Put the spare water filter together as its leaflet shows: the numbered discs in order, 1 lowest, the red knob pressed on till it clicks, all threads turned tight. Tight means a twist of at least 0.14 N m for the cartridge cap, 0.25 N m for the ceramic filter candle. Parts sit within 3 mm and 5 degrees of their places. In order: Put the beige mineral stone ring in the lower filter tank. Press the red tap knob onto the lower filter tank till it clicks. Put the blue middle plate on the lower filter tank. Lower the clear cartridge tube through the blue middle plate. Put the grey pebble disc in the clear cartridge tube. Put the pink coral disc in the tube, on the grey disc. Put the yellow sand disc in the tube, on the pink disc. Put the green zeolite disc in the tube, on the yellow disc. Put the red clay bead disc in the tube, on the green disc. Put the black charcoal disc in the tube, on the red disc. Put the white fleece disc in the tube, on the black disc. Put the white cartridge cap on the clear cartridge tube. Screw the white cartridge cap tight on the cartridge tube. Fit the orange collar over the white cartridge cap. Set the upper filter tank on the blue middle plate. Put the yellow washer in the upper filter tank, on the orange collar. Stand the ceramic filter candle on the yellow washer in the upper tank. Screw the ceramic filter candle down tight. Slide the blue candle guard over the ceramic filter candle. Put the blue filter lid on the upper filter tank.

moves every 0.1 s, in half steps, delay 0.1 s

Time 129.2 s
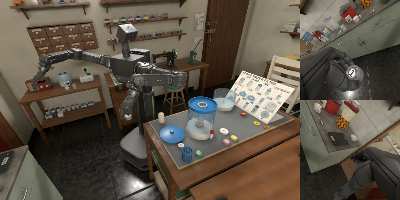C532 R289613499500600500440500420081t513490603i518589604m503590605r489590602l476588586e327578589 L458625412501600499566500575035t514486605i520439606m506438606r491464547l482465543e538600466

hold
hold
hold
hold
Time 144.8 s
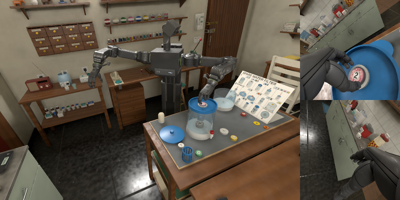C532 R395613495500600500462500408081t513490603i518589604m503590605r489590602l476588586e408578592 L576637457499600500578501562041t512489605i520435606m505435605r491464547l482465543e644601527

L546462472500484500500i500490500m500491500l500501503
L578474454500474500500r500501506l500502505
L601488438500466500500
L616510432500462500500l500500502
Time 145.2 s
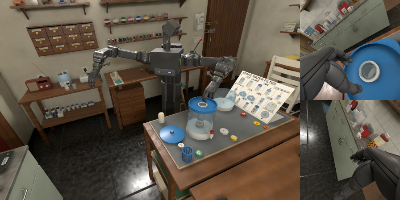C532 R395613495500600500462500408081t513490603i518589604m503590605r489590602l476588586e408578592 L584632452499600500572501569058t512496605i520425606m505426605r491466551l481467547e644601527

L621532430500460500500r500500502l501500501
L618556436499460498500l501500501
L612576443499462498500
L603596455499462498500r500500501l500500501
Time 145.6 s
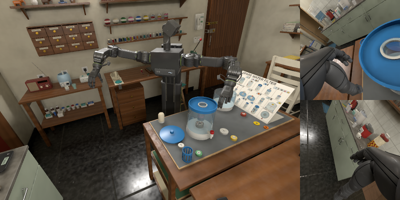C532 R395613495500600500462500408081t513490603i518589604m503590605r489590602l476588586e408578592 L602637440498600500556501583059t512496605i520425606m505425605r491466554l482467549e644601528

L596610465499464498500l500500501
L587622476499464498500
L578628485498466496500r500501501
L568634493500466496500
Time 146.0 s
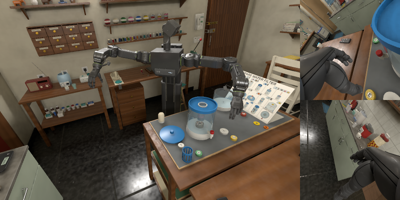C532 R395613495500600500462500408081t513490603i518589604m503590605r489590602l476588586e408578592 L617654434498600500539500592059t512496605i520425606m505425605r491466555l482467550e644602528

L560638499501468497500
L549640504499470498500e486524476
L541636506499472498500e481524471
L526616507499476498500
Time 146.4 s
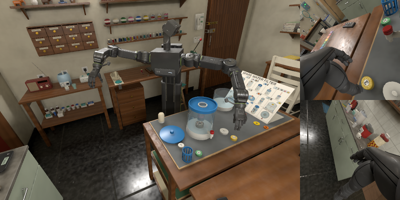C532 R395613495500600500462500408081t513490603i518589604m503590605r489590602l476588586e408578592 L627676433499600501522500598059t512496605i520425606m505425605r492467556l482467550e643606526

L516590505499482498500
L507556505
hold
hold
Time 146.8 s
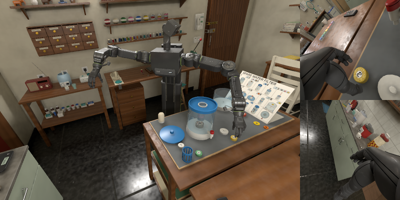C532 R395613495500600500462500408081t513490603i518589604m503590605r489590602l476588586e408577592 L629690434499600500513500599059t512496605i520425606m505425605r492467556l482467550e640609522

hold
hold
L496508493t501498500i500501500m500503500
L493520486t501496500i500503500
L493530486m500503500
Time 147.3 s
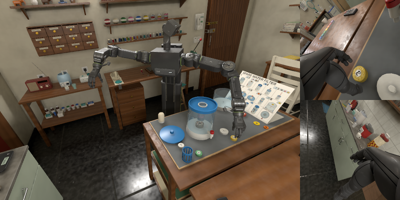C532 R395613495500600500462500408081t513490603i518589604m503590605r489590602l476588586e408577592 L629691434500600500512500599058t512496605i520425606m505426605r492467556l482467550e639610521

L495536491t500499500i500499500m500501500
L498534496499500498500t500494500i500501500m500503500r500500499
L500528500t500499500m500501500r500499500
Lt500497500i500501500m500501500
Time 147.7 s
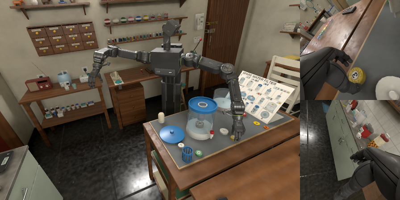C532 R395613495500600500462500408081t513490603i518589604m503590605r489590602l476588586e408577592 L629697432500600500512500599052t513492605i520426606m505429605r492467555l482467550e636613518

Lt500502500i500501500m500499500
Lt500502500
hold
Lr500501500
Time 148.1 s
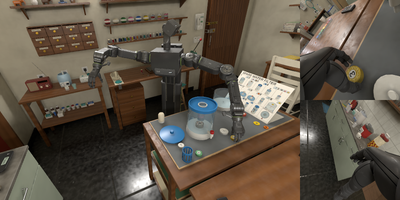C532 R395613495500600500462500408081t513490603i518589604m503590605r489590602l476588586e408577592 L629699432500600500512500599051t513492605i520428606m505429605r492466556l482467550e636614517

hold
Lt500497500i500501500m500503500
L499500503t500495500i500504500m500505500
Lm500505500
Lt500496500i500504500m500505500
Lt500496500i500505500m500505500
Lt500496500i500505500m500505500
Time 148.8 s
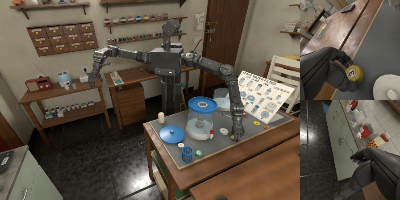C532 R395613495500600500462500408081t513490603i518589604m503590605r489590602l476588586e408577592 L629699432500600500512500599042t513488605i520432606m505434605r492467556l482467550e635615517

Lt500501500i500505500m501500500
Li500506500
Li500506500m500499500
Lt500496499i500502499m500502499
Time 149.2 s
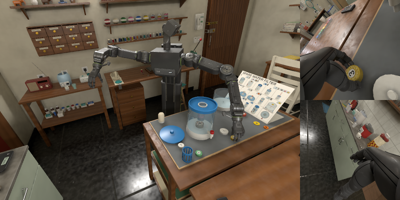C532 R395613495500600500462500408081t513490603i518589604m503590605r489590602l476588586e408577592 L629699432500600500512500599039t513488605i520438606m506436605r492467556l482467550e635615517

Lt501490499i500502499m499505499r500499498l500500499
Lt501487499i499503499m500506499r500500497l501500498
Lt501489499i499505499
Li499506499m500505499r500500498l501500498
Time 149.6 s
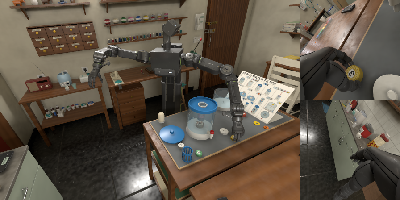C532 R395613495500600500462500408081t513490603i518589604m503590605r489590602l476588586e408577592 L629699432500600500512500599036t513486604i520438605m505437605r492466554l482467549e635615517

L499496503r500500498l501500498
L499478503500502500500r500500498
L496452502500506500500r500500498l500500498
L487416502498516501500
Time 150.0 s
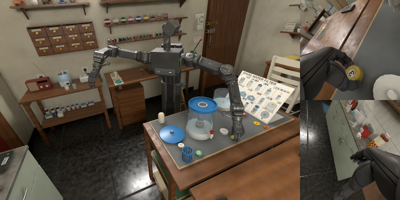C532 R395613495500600500462500408081t513490603i518589604m503590605r489590602l476588586e408577592 L629699432500600500513500599036t513486605i520438605m505437605r492466552l483467546e636614517

L479386504498528501500r500500498l500500498
L470364504500536500500
L464354505500540500500t500489498m500506498r500499498l500499498
L458350506500542500500t500487498i499507499
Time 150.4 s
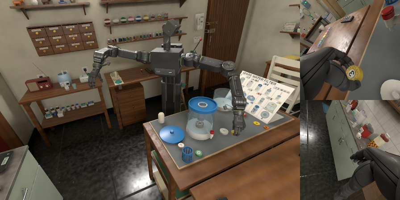C532 R395613495500600500462500408081t513490603i518589604m503590605r489590602l476588586e408577592 L626684432500600500524500597036t513486605i520438605m505437605r492467549l482467544e640609522

L453350508500540500500t501486497i499508498m500507498
L447352511501540502500r500499499l500499499
L440354515501538502500
L433358518501536502500
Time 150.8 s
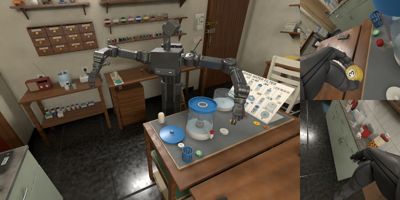C532 R395613495500600500462500408081t513490603i518589604m503590605r489590602l476588586e408577592 L619660432501600500545500589035t513486604i520439605m506438605r492466548l482466543e642604525

L423366525500534500500
L412378533500532500500r499499499
L401392543500530500500
L390414558500530500500
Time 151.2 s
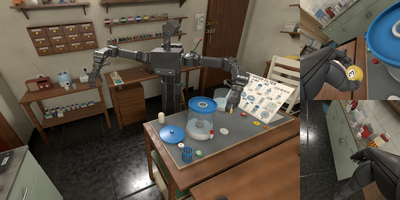C532 R395613495500600500462500408081t513490603i518589604m503590605r489590602l476588586e408577592 L608639436500600500561500579035t513486604i520439605m506438605r492465547l482465542e642601525

L383438570500528500500
L381468580501526502500
L386492585501522502500
L405508577501518502500
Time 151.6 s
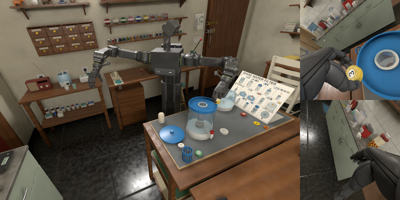C532 R395613495500600500462500408081t513490603i518589604m503590605r489590602l476588586e408577592 L590628445501600499572500569035t513486604i520439605m506438605r491464547l482465542e642600524

L429516563501514502500
L456514542
hold
hold
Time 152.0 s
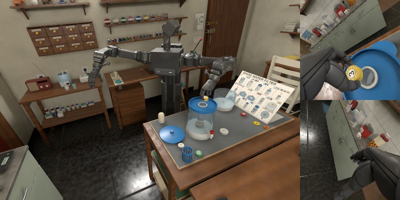C532 R395613495500600500462500408081t513490603i518589604m503590605r489590602l476588586e408577592 L577630455500600499578500563035t513486604i520439605m506438605r491464547l482465542e643600525

L498500505503502501500
L499500503
hold
L499502503500500500500
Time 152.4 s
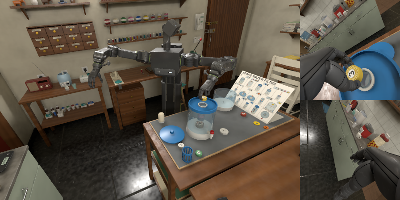C532 R395613495500600500462500408081t513490603i518589604m503590605r489590602l476588586e408577592 L576630456500600500578500562035t513486604i520439605m506438605r491464547l482465542e643600525

L500514504497500499500
L500526504496500497500
L500534504496500497500
L500534504
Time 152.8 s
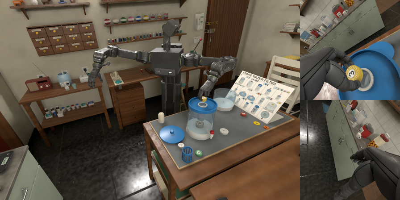C532 R395613495500600500462500408081t513490603i518589604m503590605r489590602l476588586e408577592 L576632456500600499578500562035t513486604i520439605m506438605r491464547l482465542e643601526

L502530504
L502526504
L501518502
hold
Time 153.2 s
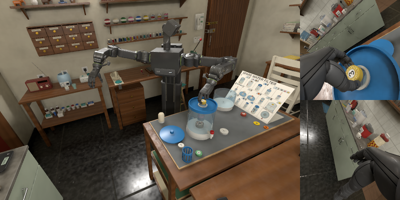C532 R395613495500600500462500408081t513490603i518589604m503590605r489590602l476588586e408577592 L576638457501600499578500562035t513486604i520439605m506438605r491464547l482465542e643601526

hold
hold
hold
Lt501489499i500505500m500505499
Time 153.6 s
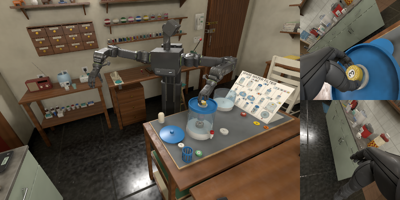C532 R395613495500600500462500408081t513490603i518589604m503590605r489590602l476588586e408577592 L576639456501600499578500562035t513486604i520439605m506438605r491464547l482465542e643601526

L499496503t500496500i500502500m500502500
Lt500501500i500499500m500499500
L499492503t500501500m500499500
L501478502t500502500i500498500m500498500
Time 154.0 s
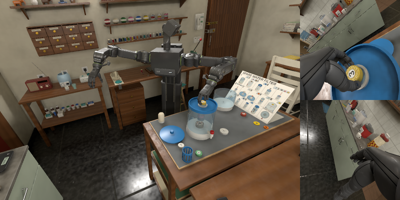C532 R395613495500600500462500408081t513490603i518589604m503590605r489590602l476588586e408577592 L576639457501600499578500562038t513488605i520438605m506437605r491464547l482465542e643601526

L501460502500498500500t500502500i500498500m500498500
L506454499500490500500t500505500i500493500m500494500r500501501l500500501
L509452495500482500500t500508500i500489500m500490500r500502503l500501503
L517452489500470500500r500501505l500502505
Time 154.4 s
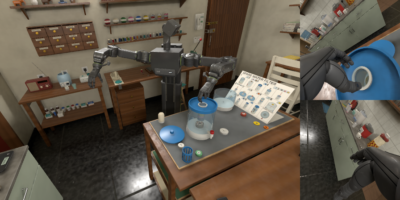C532 R395613495500600500462500408081t513490603i518589604m503590605r489590602l476588586e408577592 L577633456501600499577500564046t513491605i520433605m506432605r491465547l482465543e643601526

L522450482500460500500t500504500i500494500l500501503
L529450477500452500500r500500502
L535452471500450500500r500500502l501500501
L541456466500448500500
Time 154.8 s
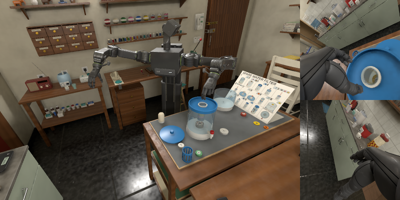C532 R395613495500600500462500408081t513490603i518589604m503590605r489590602l476588586e408577592 L580626453501600499561500579059t512496605i520425606m506426605r491466552l481467547e643600526

L545462461500448500500l501500501
L550478457500448500500r500500502l500500501
L555492454500448500500l500500501
L557506453498450501500l500500501
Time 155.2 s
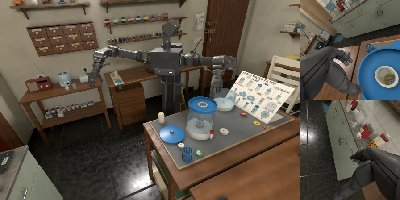C532 R395613495500600500462500408081t513490603i518589604m503590605r489590602l476588586e408577592 L587621447501600500536499593059t512497605i520425606m506425605r491466554l482467548e642600524

L555516454498452501500r500500501l500500501
L548522462499460498500l500500501
L537520472499468498500
L523514484499480498500l501500501
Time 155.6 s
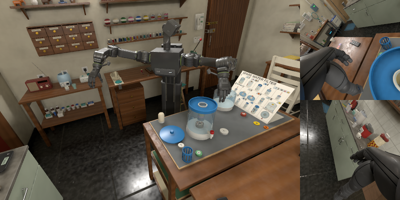C532 R395613495500600500462500408081t513490603i518589604m503590605r489590602l476588586e408577592 L596623439501600500512500599059t512497605i520425606m506425605r491466555l482467549e641600522

hold
hold
hold
hold
B501498501
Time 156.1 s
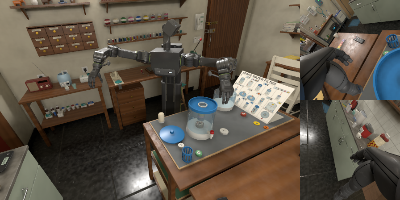C532 R395613495500600500462500408081t513490603i518589604m503590605r489590602l476588586e408577592 L598625438501600500505500600059t512497605i520425606m506425605r491466555l482467550e640601521

B505493503
B510487506
B516479509
B521472511
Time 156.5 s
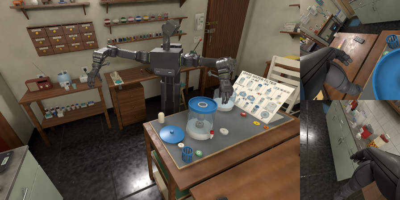C532 R393612493499600500463499407081t513490603i518589604m503590605r489590602l476588586e405577590 L597625438501600500504500600059t512497605i520425606m506425605r491466555l482467550e637601521

B526466514
B530461517
B534456519
B537453521
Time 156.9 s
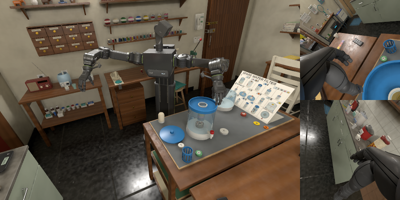C532 R380613482500600500467500406081t513490603i518589604m503590605r489590602l476588586e388577579 L585625435501600500500500600059t512497605i520425606m506425605r491466555l482467550e623601521

B540450522
B542447523
B543445523
B543445524
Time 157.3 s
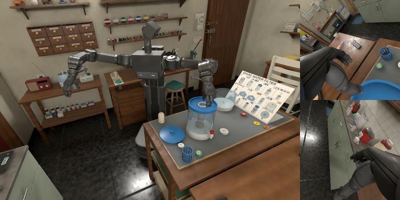C532 R361613464500600500473500404081t513490603i518589604m503590605r489590602l476588586e363577562 L570625431501600500493500600059t512497605i520425606m506425605r491466555l482467550e602601519

B542446524
B540448523
B538451521
B536454520
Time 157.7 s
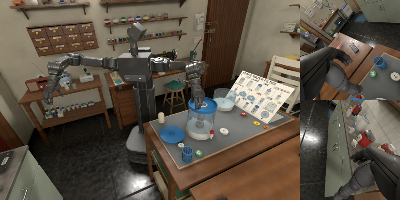C532 R342613443500600500480500402081t513490603i518589604m503590605r489590602l476588586e337577541 L553625426501600500486500599059t512497605i520425606m506425605r491466555l482467550e579601516

B533458518
B529463516
B525468513
B520474511
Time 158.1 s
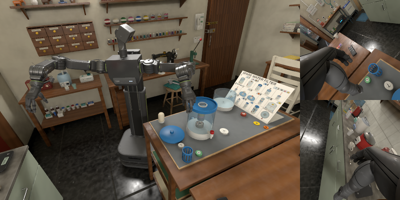C532 R328613426500600500485500401081t513490603i518589604m503590605r489590602l476588586e318577524 L540625420501600500481500598059t512497605i520425606m506425605r491466555l482467550e561601512

B514481508
B508489505
B503496502
hold
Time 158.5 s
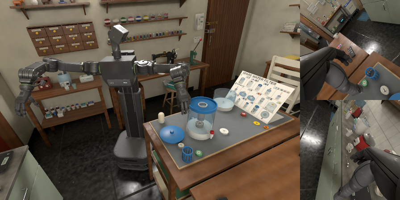C532 R322613418500600500488500401081t513490603i518589604m503590605r489590602l476588586e310577516 L533624418502600500478500598059t512497605i520425606m506425605r491466555l482467550e553601510

hold
hold
hold
hold
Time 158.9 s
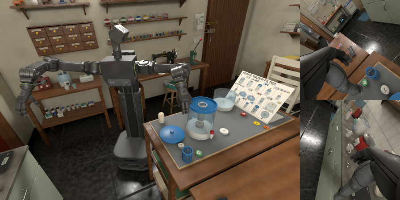C532 R323613418500600500488499401081t513490603i518589604m503590605r489590602l476588586e310577515 L535625418501600500478500598059t512497605i520425606m506425605r491466555l482467550e552601510

hold
hold
hold
hold
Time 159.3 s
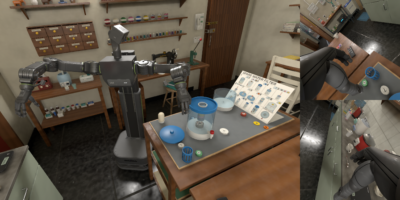C532 R323613418500600500488500401081t513490603i518589604m503590605r489590602l476588586e310577515 L534625418501600500478500598059t512497605i520425606m506425605r491466555l482467550e552601510

hold
L508514498500494500500
L517534495500486500500
L535562489500476500500
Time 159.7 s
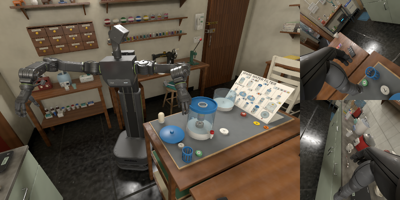C532 R323613418500600500488500401081t513490603i518589604m503590605r489590602l476588586e310577515 L535626417501600500477500597059t512497605i520425606m506425605r491466555l482467550e552601510

L546586485500468500500
L557602480500460500500
L563610479498456500500
L566616481498456500500
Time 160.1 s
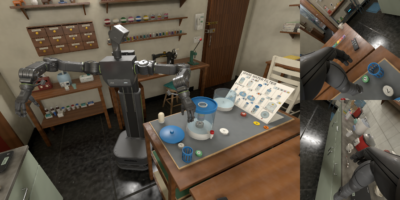C532 R323613418500600500488500401081t513490603i518589604m503590605r489590602l476588586e310577515 L542639415500600501460499592059t512497605i520425606m506425605r491466555l482467550e552603509

L566618481498454500500
L561620480500454498500
L557622479500454498500
L548624476500454498500
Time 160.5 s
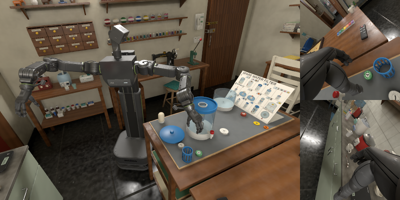C532 R323613418500600500488500401081t513490603i518589604m503590605r489590602l476588586e310577515 L552658411500600501438499579059t512497605i520425606m506425605r491466555l482467550e550607505

L542626475498454498500e460550441
L530626476498454498500e450554434
L522620477498456498500e444554432
L511600482498464498500
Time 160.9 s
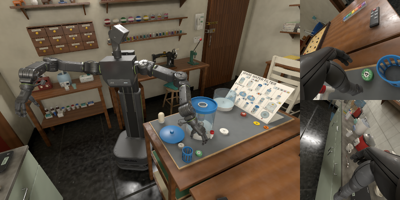C532 R323613418500600500488500401081t513490603i518589604m503590605r489590602l476588586e310577515 L559678407500600501421499561059t512497605i520425606m506425605r491466555l482467550e545615496

L506576487500472498500
L500546492
hold
hold
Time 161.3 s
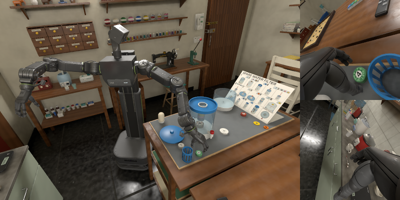C532 R323613418500600500488500401081t513490603i518589604m503590605r489590602l476588586e310577515 L560690404500600501413500549059t512497605i520425606m506425605r491466555l482467550e537621489

hold
hold
hold
L506508499498500500500t500499500
L512518498t500495500i500502500m500503500
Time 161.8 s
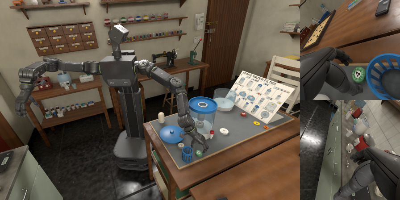C532 R323613418500600500488500401081t513490603i518589604m503590605r489590602l476588586e310577515 L560691404500600500412500548059t512497605i520425606m506425605r491466555l482467550e536622488

L512530498t500498500i500501500m500502500
L508534498t500498500
L502532500t500493500i500504500m500504500r500500499l500500499
L500526502t500499500i499500500m500501500r500501500l500501500
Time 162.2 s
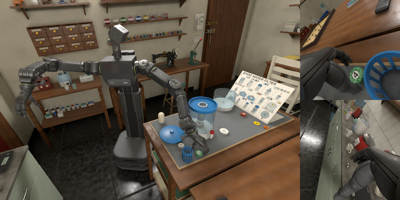C532 R323613418500600500488500401081t513490603i518589604m503590605r489590602l476588586e310577515 L562696403500600500412500548054t513494605i520426605m506427605r491466555l482467550e534624486

L498516502t500495500i500503500m500503500l500500499
Lt500503500i500501500m500499500r500500501l500500501
Lt500502500i500501500
hold
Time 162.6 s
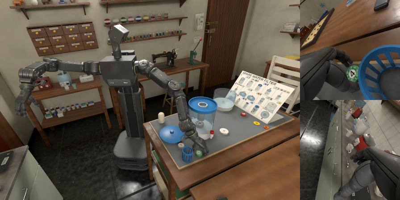C532 R323613418500600500488500401081t513490603i518589604m503590605r489590602l476588586e310577515 L562699403500600500412500548050t513491605i520429606m506429605r491466556l482467550e533626485

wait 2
L500500502t500496500i500504500m500505500
hold
Lt500496500i500504500m500505500
L498500502t500496500i500505500m500505500
Lt500496500i500505500m500505500
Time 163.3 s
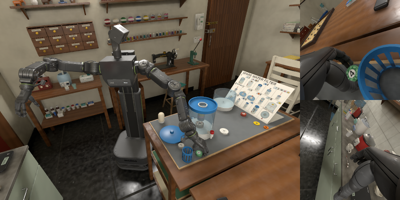C532 R323613418500600500488500401081t513490603i518589604m503590605r489590602l476588586e310577515 L562699403500600500412500548043t513489605i520433606m506434605r491466556l482467550e532626485

Lt500496500i500505500m500505500
Lt500501500i500505500m499500500
Lt500499500i500501500m500501500
Lt500493499i500502499m500503499r500500499l500500499
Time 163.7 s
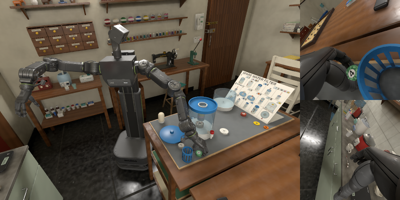C532 R323613418500600500488500401081t513490603i518589604m503590605r489590602l476588586e310577515 L562699403500600500412500548038t513488605i520438606m505436606r491466556l482467550e532627485

Lt501487498i500504499m500506498r500500497l501500498
Lt501489498
L500494502i499505500l501500498
L500478502500502500500i499505499m500506499r500500498l501500498
L500456502500506500500r500500498
